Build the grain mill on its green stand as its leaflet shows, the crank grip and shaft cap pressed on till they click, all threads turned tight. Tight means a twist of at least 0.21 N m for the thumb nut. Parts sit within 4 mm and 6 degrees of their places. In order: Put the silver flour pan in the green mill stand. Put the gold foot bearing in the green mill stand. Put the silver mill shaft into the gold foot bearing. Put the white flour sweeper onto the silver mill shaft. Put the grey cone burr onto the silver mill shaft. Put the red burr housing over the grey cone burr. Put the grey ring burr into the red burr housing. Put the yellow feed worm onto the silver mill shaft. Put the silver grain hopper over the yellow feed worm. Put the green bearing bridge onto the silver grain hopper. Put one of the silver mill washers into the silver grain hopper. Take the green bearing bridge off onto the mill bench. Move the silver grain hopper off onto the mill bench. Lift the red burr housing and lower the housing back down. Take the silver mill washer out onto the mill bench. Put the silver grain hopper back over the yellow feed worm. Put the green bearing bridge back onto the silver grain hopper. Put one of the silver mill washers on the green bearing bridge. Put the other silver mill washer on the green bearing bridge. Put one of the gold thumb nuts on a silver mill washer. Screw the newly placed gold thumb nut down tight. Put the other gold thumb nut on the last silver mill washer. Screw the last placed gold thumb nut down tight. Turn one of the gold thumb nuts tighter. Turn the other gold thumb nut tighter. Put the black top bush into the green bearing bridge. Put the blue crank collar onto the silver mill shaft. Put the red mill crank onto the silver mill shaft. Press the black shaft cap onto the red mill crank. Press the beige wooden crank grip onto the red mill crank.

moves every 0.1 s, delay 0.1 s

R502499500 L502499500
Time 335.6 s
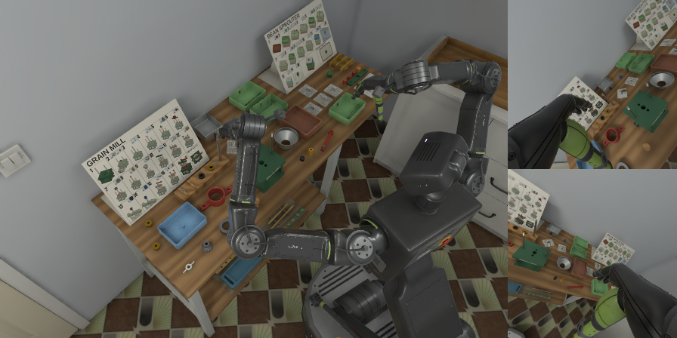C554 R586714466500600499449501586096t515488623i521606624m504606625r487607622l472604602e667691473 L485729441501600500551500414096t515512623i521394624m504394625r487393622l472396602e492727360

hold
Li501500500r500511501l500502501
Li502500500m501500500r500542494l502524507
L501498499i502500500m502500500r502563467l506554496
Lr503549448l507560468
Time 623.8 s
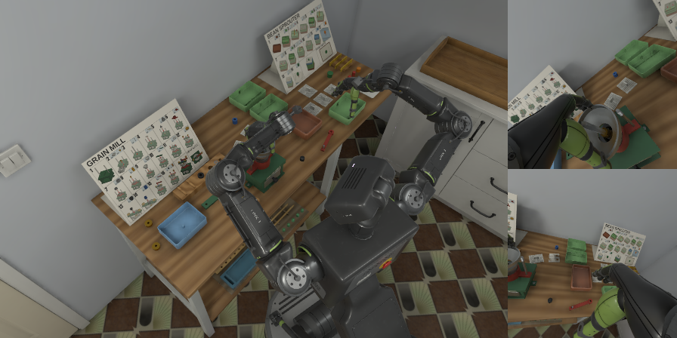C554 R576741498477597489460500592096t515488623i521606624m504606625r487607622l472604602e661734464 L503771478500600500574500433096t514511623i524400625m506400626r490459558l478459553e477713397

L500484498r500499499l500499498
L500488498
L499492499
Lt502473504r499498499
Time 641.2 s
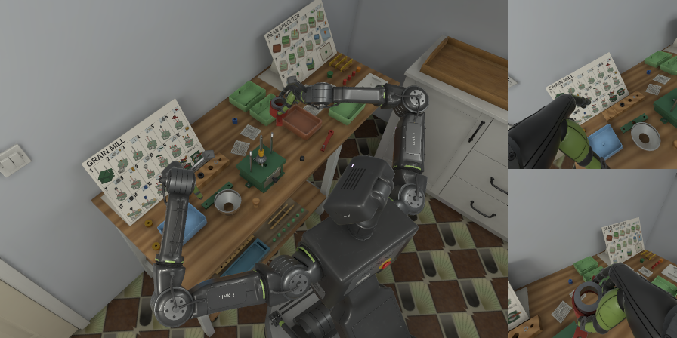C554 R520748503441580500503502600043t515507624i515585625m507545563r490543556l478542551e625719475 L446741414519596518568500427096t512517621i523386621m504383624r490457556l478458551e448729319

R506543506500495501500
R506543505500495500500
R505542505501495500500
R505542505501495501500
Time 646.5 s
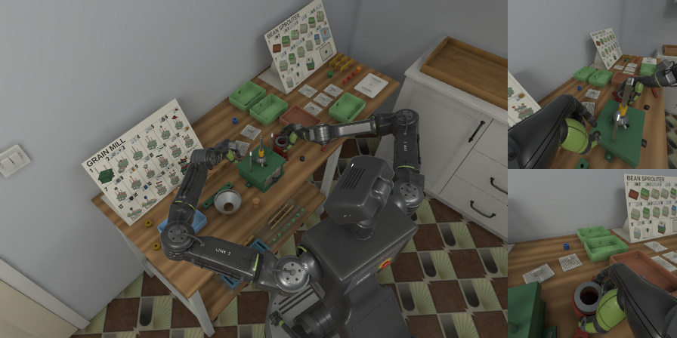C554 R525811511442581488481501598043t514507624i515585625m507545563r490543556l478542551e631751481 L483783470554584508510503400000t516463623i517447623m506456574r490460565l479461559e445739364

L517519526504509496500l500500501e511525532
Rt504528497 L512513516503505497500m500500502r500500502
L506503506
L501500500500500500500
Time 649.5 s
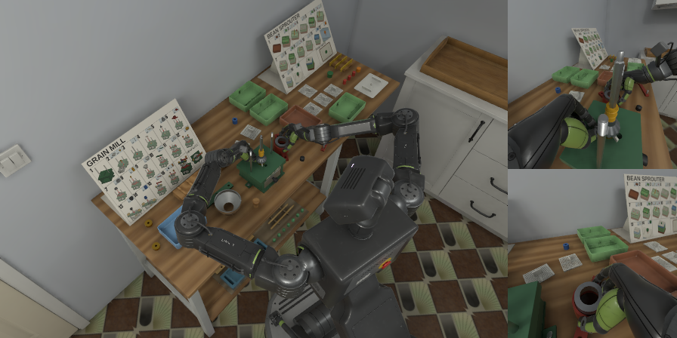C554 R525811511442581488481500598043t514507624i515585625m507545563r490543556l478542551e631750481 L496798480559580504499507400000t517459624i517449625m506456573r490460564l479461558e450753380

L498498498m500500497r500500497
L496496498m500500497r500500497l500500498
L495492498t499493498i501506498m500500497r500500497l500500498
L495490498t500497499i501503499m500500497r500500497l500500498
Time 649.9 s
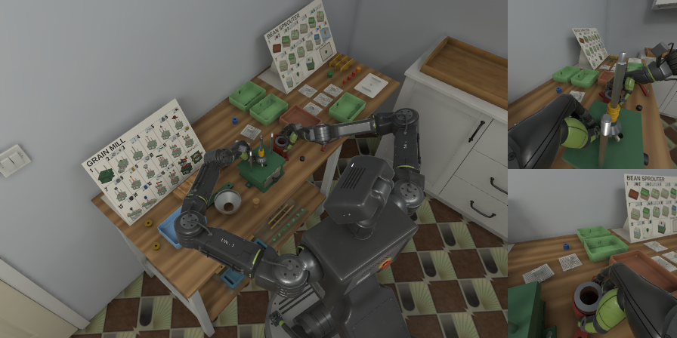C554 R525811511442581488481500598043t514507624i515585625m507545563r490543556l478542551e631750481 L495798480559581504499506400000t516459624i517449625m506456569r490460561l479460556e450753379

L495491498i500503499m500500497r500499498l500499498
L495492498t500498499m500500499r500498499
Lt500497499r500499500
L499497499m500500501r500500501l501500501
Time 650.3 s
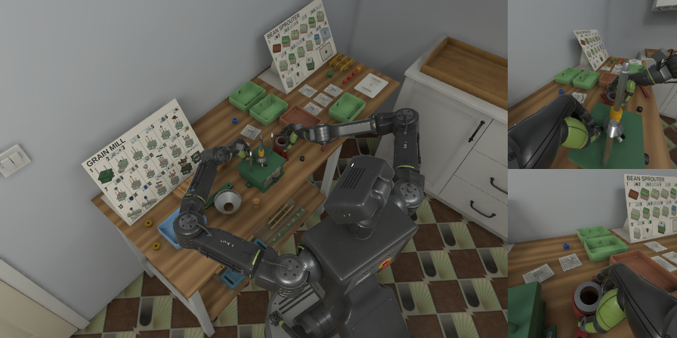C554 R525811511442581488481500598043t514507624i515585625m507545563r490543556l478542551e631750481 L492795480559581504499506400000t516459624i517448625m506456566r490459559l478459553e450752379

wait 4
L500499498
hold
hold
hold
L496493498
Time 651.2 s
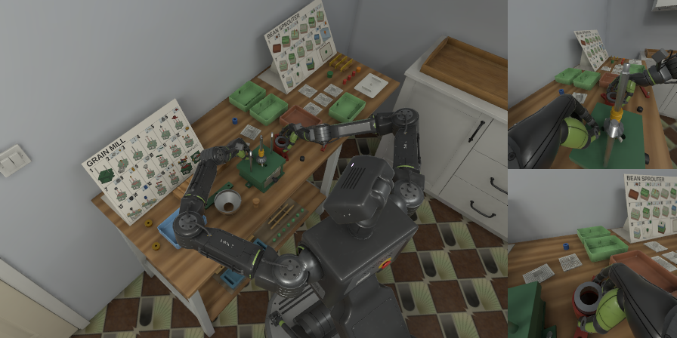C554 R525811511442581488481500598043t514507624i515585625m507545563r490543556l478542551e631750481 L492794480559581504499506400000t516459624i517448625m506456567r490459560l479459554e450752378

L492487498
L491478498e500489500
L492470497
L494460498
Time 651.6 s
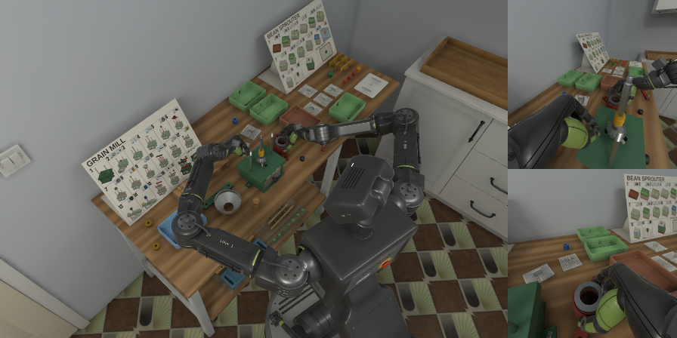C554 R525811511442581488481500598043t514507624i515585625m507545563r490543556l478542551e631750481 L489788479559581505499507400000t516459624i517448625m506456567r490459560l479459554e449750378

L497454498
L500450497t501496499i500503499m500500501e503476500
L500453494499498501500e503473498
L498464487496495502500e501475492
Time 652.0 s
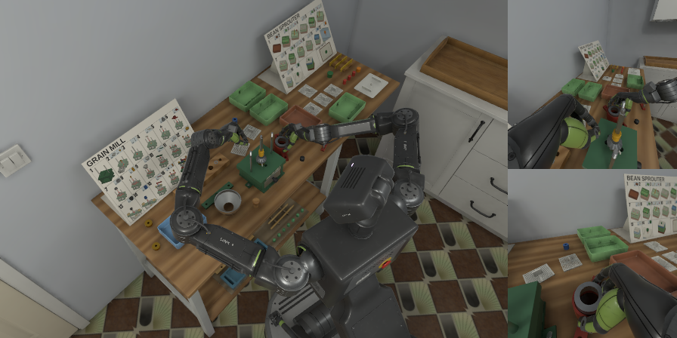C554 R525811511442581488481500598043t514507624i515585625m507545563r490543556l478542551e631750481 L488768479559581505499507400000t516459624i517448625m506456567r490459560l479459554e450741377

L495476479493493502500e499477485
L493487472491490503500
L492495467490488504500
L492499465489487505500
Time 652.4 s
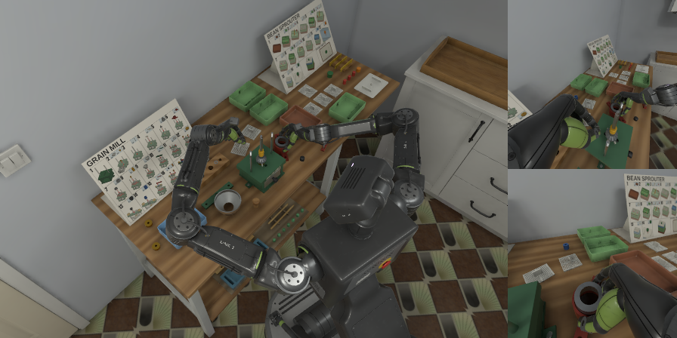C554 R525811511442581488481500598043t514507624i515585625m507545563r490543556l478542551e631750481 L486760471556583503510498400000t516459624i517448625m506456568r490459560l479459554e449730370

L492499465489487505500t501495498i501504498m500500499
L492499465489487504500t501494498i501506498r500499499l500500499
L492499466489486504500t501493498m500499498r500499498
L492499466488487505500i501507498m500500497l500500498
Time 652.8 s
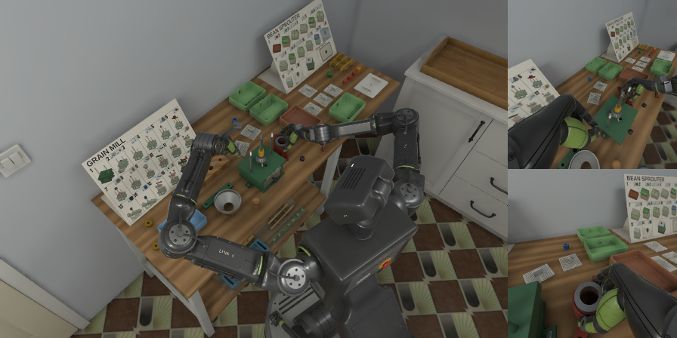C554 R525811511442581488481500598043t514507624i515585625m507545563r490543556l478542551e631750481 L481760454550587500532481407000t517459624i517448625m506456567r490458559l479459554e448723358

L492498466488487505500t501492497i501508497m500500497r499499498l500499498e503485481
L492499466489487504500m500499498e504486482
L492501467489487504500r500499498
L493508468489488504500m500499499l500500499
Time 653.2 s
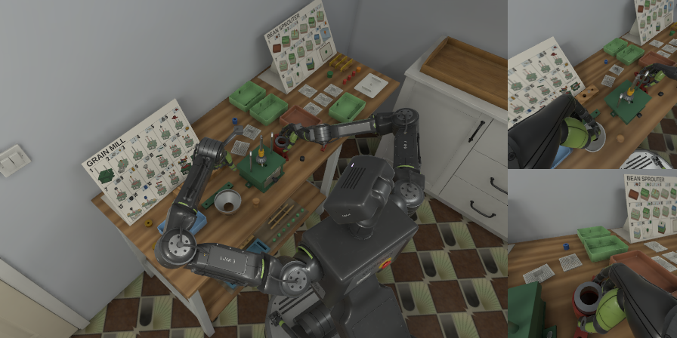C554 R525811511442581488481500598043t514507624i515585625m507545563r490543556l478542551e631749481 L478759441545589495550471418000t517459624i517449625m506456564r490457557l478458552e449717348

L494516471490490504500
L495529475491491503500
L495539479493491503500t501493498i501506498
L495545481493492503500t500496499i500503499r500500501l500500501
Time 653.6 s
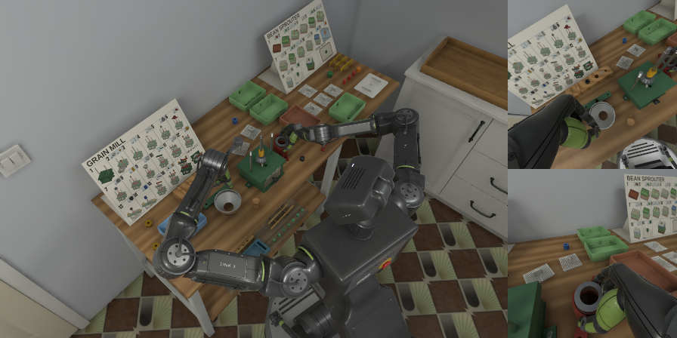C554 R525811511442581488481500598043t514507624i515585625m507545563r490543556l478542551e631750481 L475767429542590489564463433000t517459624i517449625m506454563r490457556l478458551e449717342

L495547480493493503500t500497499i500502499m500501502r500501502l501501502e496510498
L496548480494493503500m500501503r500501503e496510498
L497547481494493502500m500501503l501501502
L496547481494493502500e492522502
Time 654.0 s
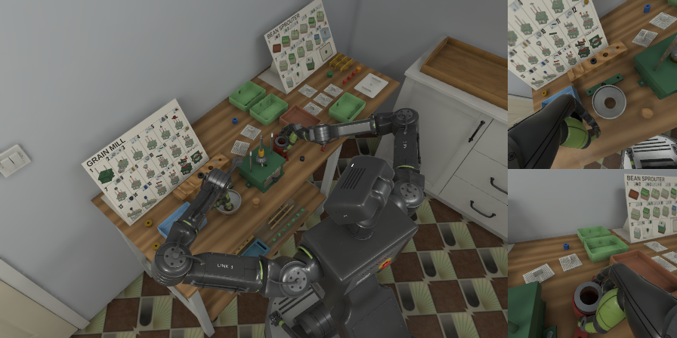C554 R525811511442581488481500598043t514507624i515585625m507545563r490543556l478542551e631750481 L472791419539591485574459446000t517459624i517448625m506455565r490458558l479459553e447723341

L496545482494493503500m500500501r500500501l500500501e492524503
L497538485496494502500m500500501e494524502
L498529488497495502500e495519500
L499515492
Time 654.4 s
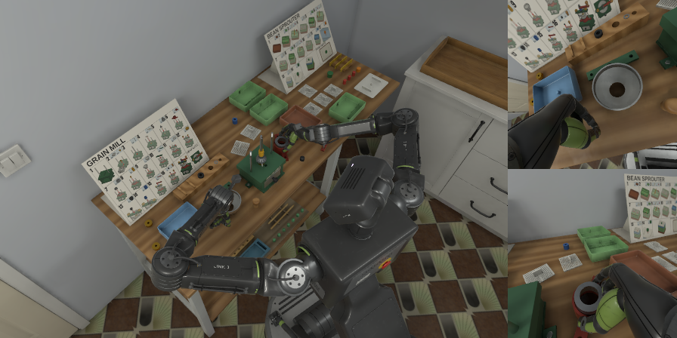C554 R525811511442581488481500598043t514507624i515585625m507545563r490543556l478542551e631750481 L471809412539590481579457457000t517459624i517448625m506456567r490458560l479460554e443732341

L500504497499499501500
hold
hold
hold
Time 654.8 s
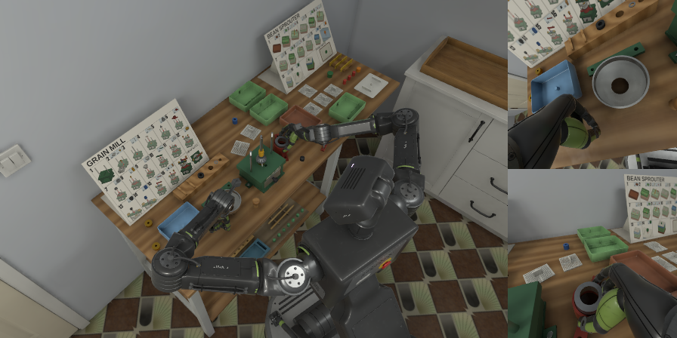C554 R525811511442581488481500598043t514507624i515585625m507545563r490543556l478542551e631750481 L470812411538590480581457459000t517459624i517448625m506456567r490458560l478460554e443735342

hold
hold
Rt505528497 L501498500
hold
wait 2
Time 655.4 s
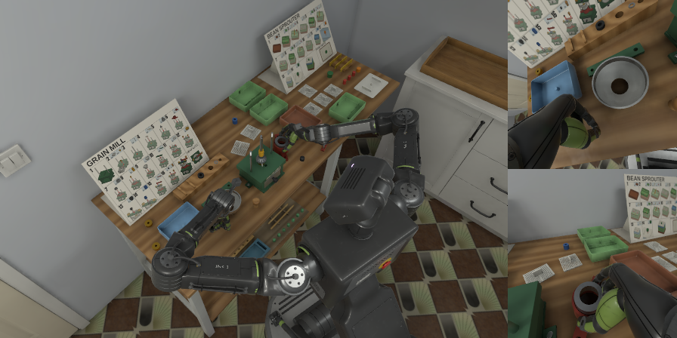C554 R525811511442581488481500598043t516506624i515585625m507545563r490543556l478542551e631750481 L470812411538590480581457459000t517459624i517448625m506456567r490458560l478460554e443735342

L500501499
Rt502529497 L500504499
L501506499
L501506499
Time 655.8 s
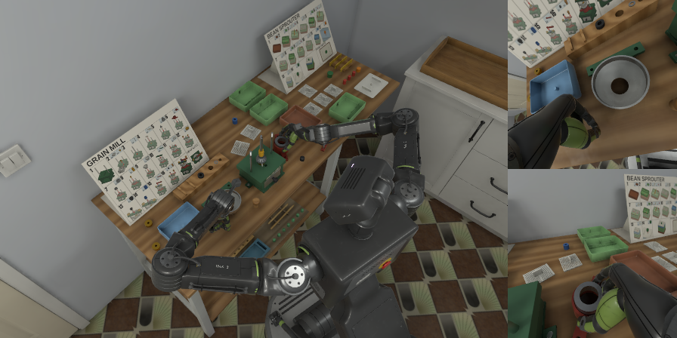C554 R525811511442581488481500598043t516507625i515585625m507545563r490543556l478542551e631750481 L470813411538590480581457459000t517459624i517448625m506456567r490458560l478460554e443735342

L501506499
L501506499
L500506499
L500505499
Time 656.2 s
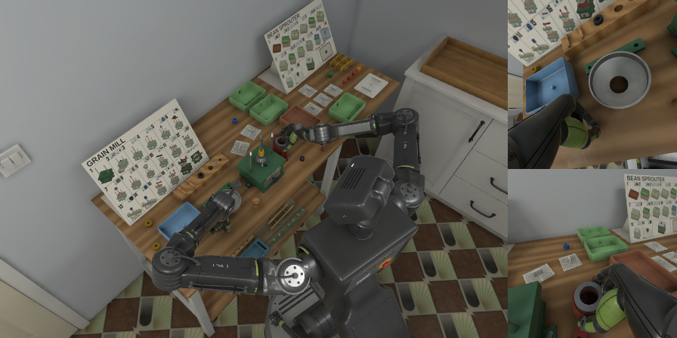C554 R525811511442581488481500598043t515507625i515585625m507545563r490543556l478542551e631750481 L471816411538590480581457459000t517459624i517448625m506456567r490458560l478460554e443736343

hold
hold
hold
Lt500498500i500501500
L500498499t500501500i500501500
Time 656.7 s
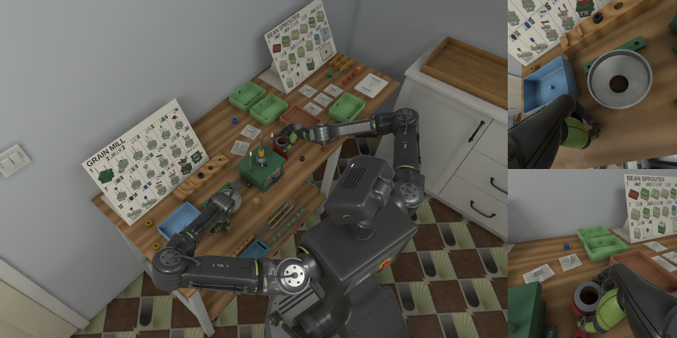C554 R525811511442581488481500598043t515507625i515585625m507545563r490543556l478542551e631750481 L470817411538590480581457459000t517459624i517448625m506456567r490458560l478460554e442737343

L499497500t500502500i500498500
L498496500t500504500i499496500
L498496500t500511500i499488500m500500502r500501502l500500501
L499496501t499512500i499487500m500501503r500502503l500501503
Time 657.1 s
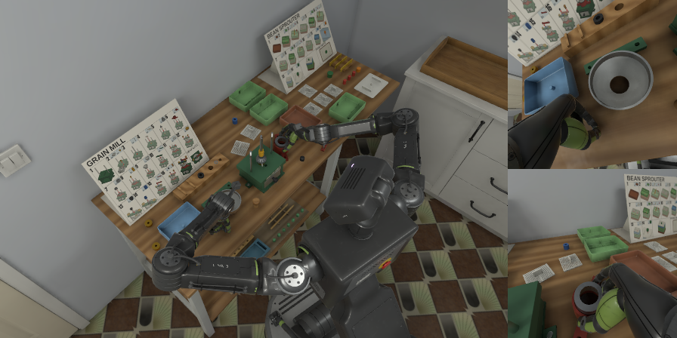C554 R525811511442581488481500598043t515507625i515585625m507545563r490543556l478542551e631750481 L470817411538590480581457459000t516461624i517447625m506456567r490458560l478460554e443737343

L499496501i499490500m500501504r500501505l500501504
Rt502528497 L499496500m500501504l501501503
L499497499m500500502r500500502l500500502
L500498499m500500502r500500501
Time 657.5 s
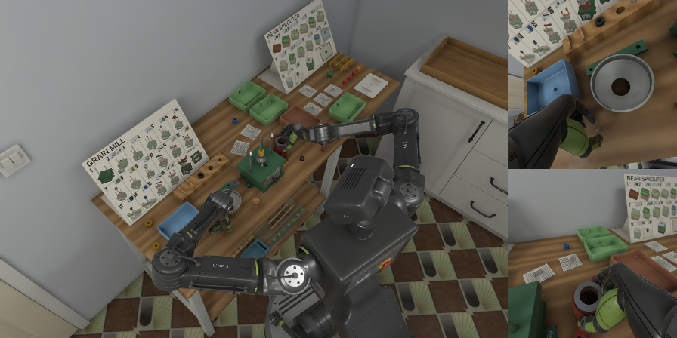C554 R525811511442581488481500598043t515507625i515585625m507545563r490543556l478542551e631750481 L469815412538590480581457459013t516473624i515433625m506457572r490460564l479461558e443736343

Lr500500501l500500501
hold
L501498499
L501494499
L501488499
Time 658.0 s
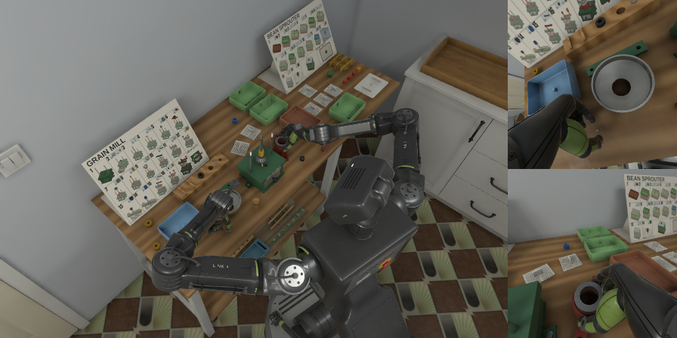C554 R525811511442581488481500598043t514507624i515585625m507545563r490543556l478542551e631750481 L469815412538590480581457459014t516473624i515433625m506457574r490460566l478461559e443736343

L500483499
L500481499
L501483499
L501486500
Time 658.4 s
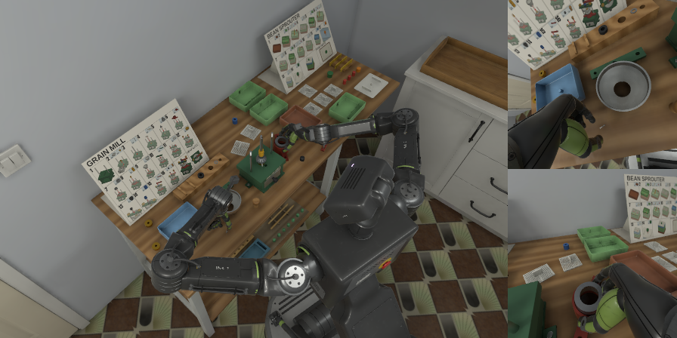C554 R525811511442581488481500598043t514507624i515585625m507545563r490543556l478542551e631750481 L469808412538591481581458459014t516473624i515433625m506457574r490460566l478461559e443734341

L500492499
L500496499
hold
hold
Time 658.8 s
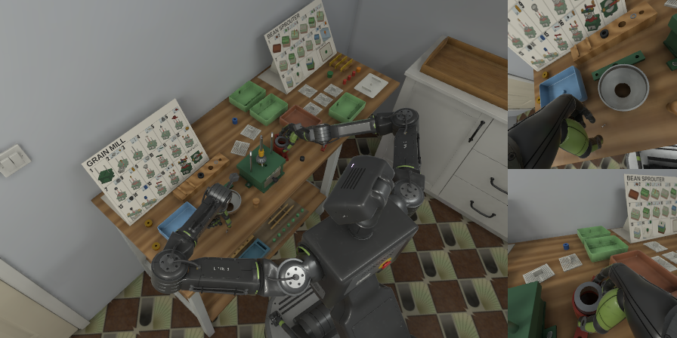C554 R525811511442581488481500598043t514507624i515585625m507545563r490543556l478542551e631750481 L469805412538590480581457459014t516473624i515433625m506457574r490460566l478461559e443733340

L502506499e500499503
L504512499e500500506
L505515498
L504515498
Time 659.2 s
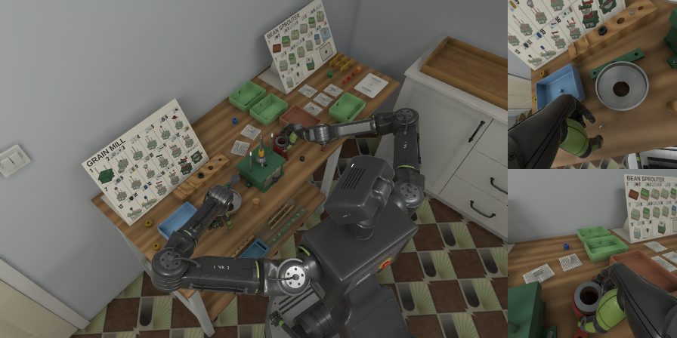C554 R525811511442581488481500598043t514507624i515585625m507545563r490543556l478542551e631750481 L470809412538590480581457459014t516473624i515433625m506457574r490460566l478461559e443733341

L503512498
L503508498
L505505497
L506502497
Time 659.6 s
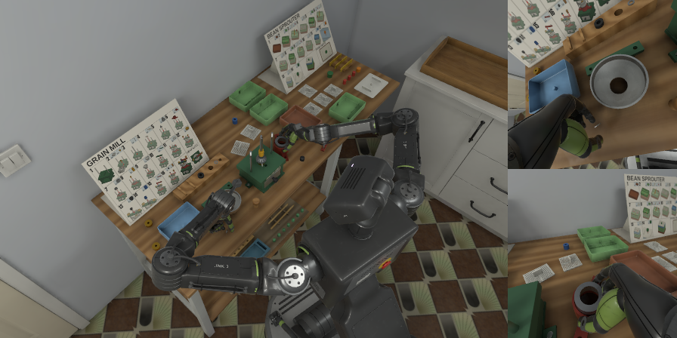C554 R525811511442581488481500598043t514507624i515585625m507545563r490543556l478542551e631750481 L471814411538590480581457459014t516473624i515433625m506457574r490460566l478461559e443735343

L506500497
L506500496
L507500496
L506498496
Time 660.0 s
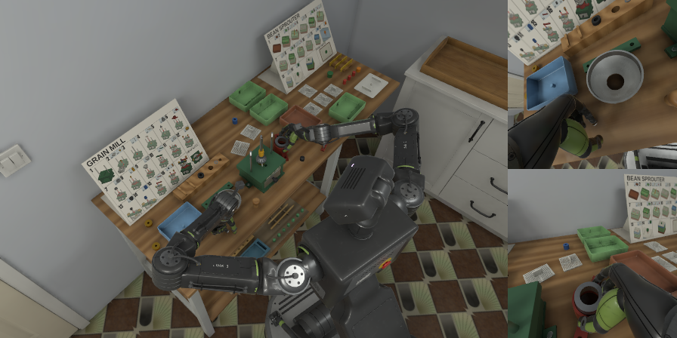C554 R525811511442581488481500598043t514507624i515585625m507545563r490543556l478542551e631750481 L474815410538590480581457459014t516473624i515433625m506457574r490460566l478461559e443736343

L503495498
L500491500
L498485501
L496481501
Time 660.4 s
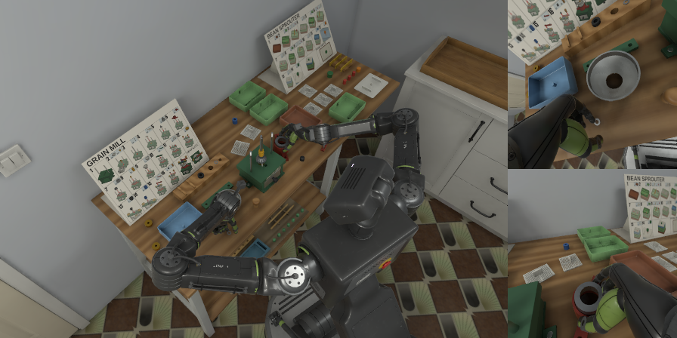C554 R525811511442581488481500598043t514507624i515585625m507545563r490543556l478542551e631750481 L475813410538591481581457459014t516473624i515433625m506457574r490460566l478461559e443735343

L496480501
L497481501
L498488500
hold
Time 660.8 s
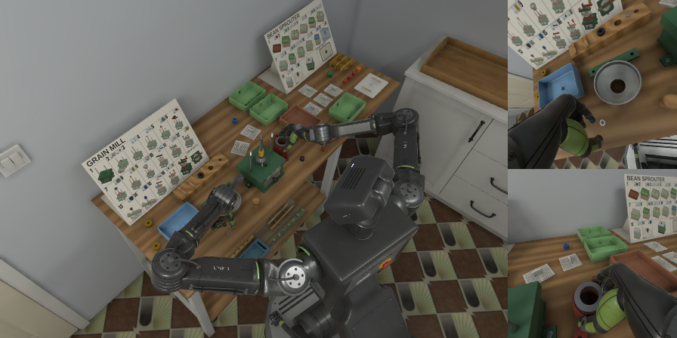C554 R525811511442581488481500598043t514507624i515585625m507545563r490543556l478542551e631750481 L473804411538591481581458459014t516473624i515433625m506457574r490460566l478461559e443733341

hold
hold
hold
R501491499 L501491499e501495499
R500484498500501500500 L500481499e502491496
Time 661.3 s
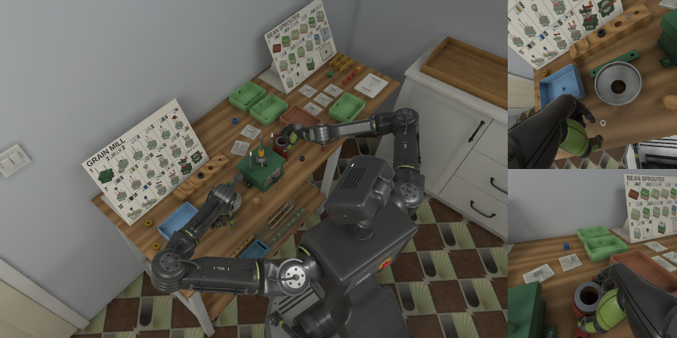C554 R525811511442581488481501598043t514507624i515585625m507545563r490543556l478542551e631750481 L473804411538590480581457459014t516473624i515433625m506457574r490460566l478461559e443733340

R500473497500502500500 L498472499502501501500e503490492
R499465495500503500500 L494466499504502501500
R497456495500504500500 L489461499506504502500
R497452493500504500500 L485459500508505503500
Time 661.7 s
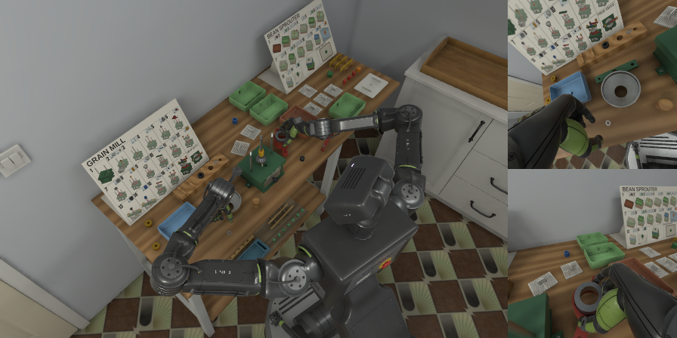C554 R524799510442581490484501599043t514507624i515585625m507545563r490543556l478542551e631745480 L470791411536592484580460456014t516473624i515433625m506457574r490460566l478461559e445729337

R497451493500504500500 L482458501509506504500
R496450493500504500500 L480457501510506504500
R497451494500505500500 L480457500511506504500e504501480
R497451494500505500500 L481458500511506504500e505498483
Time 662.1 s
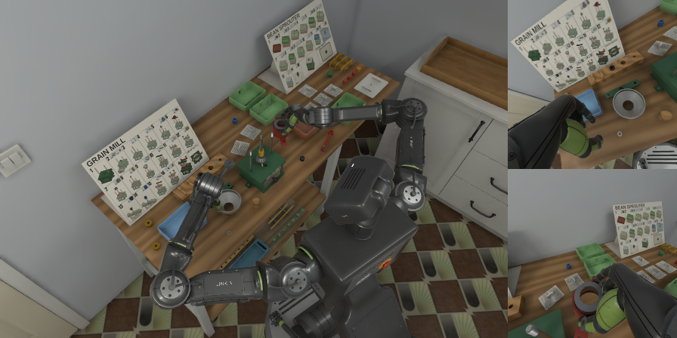C554 R523778507441581494491501600043t514507624i515585625m507545563r490543556l478542551e631736479 L462773412530595494578472444014t516473624i515433625m506457574r490460566l478461559e446729327

R497450494500505500500 L481457501511506505500
R497450493500504500500e491475494 L481457501511506505500
R497451493500504500500e491474493 L480458500511506504500
R497452493500505500500e490476493 L482460500510506504500
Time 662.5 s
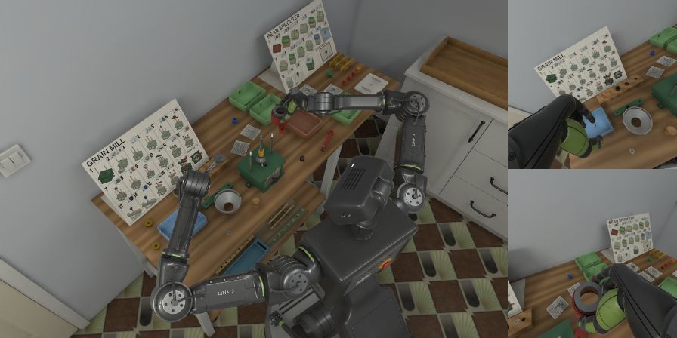C554 R521758505441581498498501600043t514507624i515585625m507545563r490543556l478542551e628726477 L452755413523597508574488433014t516473624i515433625m506457574r490460566l478461559e448729321

R497455492500506500500t504528497e487477493 L484465500508505504500
R496461490500508500500 L488473500507504503500
R493472485501511501500 L494484500
R489483480501514501500
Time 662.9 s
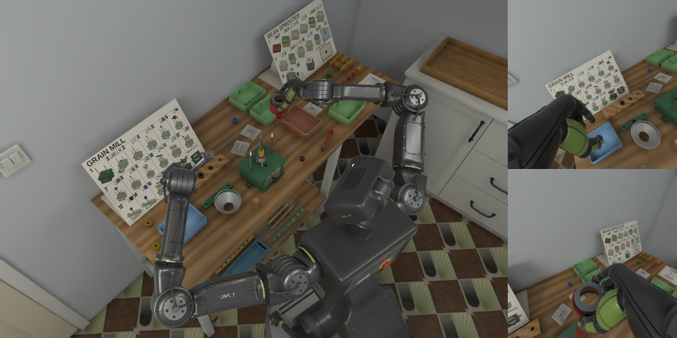C554 R519740501441581504509501600043t514507625i515585625m507545563r490543556l478542551e622716474 L445741414520596518569499428014t516473624i515433625m506457574r490460566l478461559e448729318

R487491476500517500500 L502499500500500501500
R487496475500518500500
R486498474500519500500
R486499474500519500500
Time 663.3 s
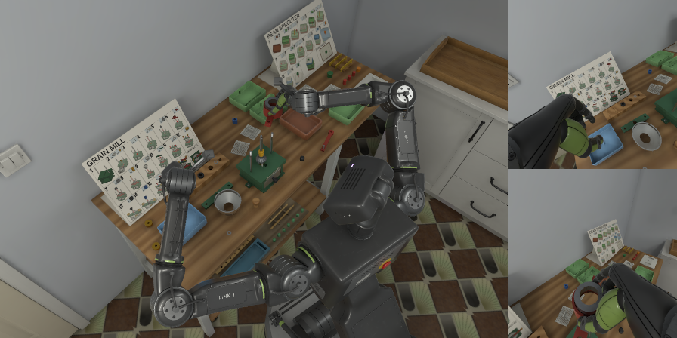C554 R514738493444581517530500595043t514507625i515585625m507545563r490543556l478542551e609708470 L445741414519597518569500427014t516473624i515433625m506457574r490460566l478461559e448729319

R486504475500518500500
R487510475500518500500e458492482
R488516477500517500500e460497483
R490520479500515500500e464498482
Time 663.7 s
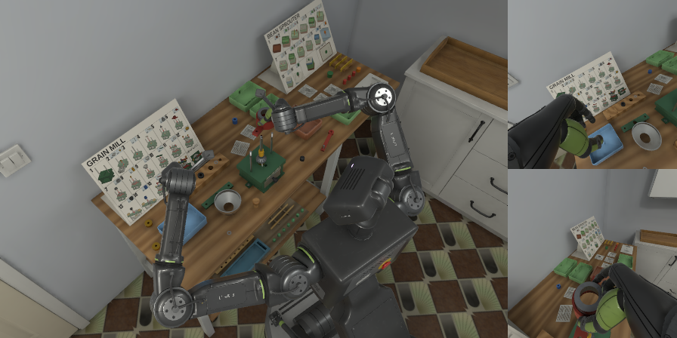C554 R507741482451581532556500583043t514507625i515585625m507545563r490543556l478542551e591703463 L445741414519597518569500428014t516473624i515433625m506457574r490460566l478461559e448729319

R493524485499511500500e473499485
R497525491500506501500e482503492
R500523496500503501500e489507500
R502519499e493507502
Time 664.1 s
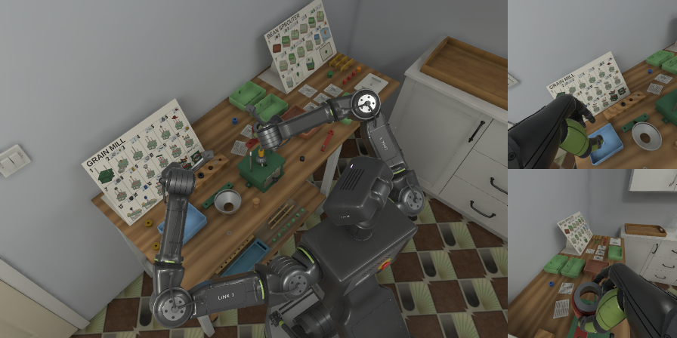C554 R503753476458581541570500572043t514507625i515585625m507545563r490543556l478542551e579703458 L445741414519597518569500428014t516473624i515433625m506457574r490460566l478461559e448729319

R502509500
R502502499
hold
hold
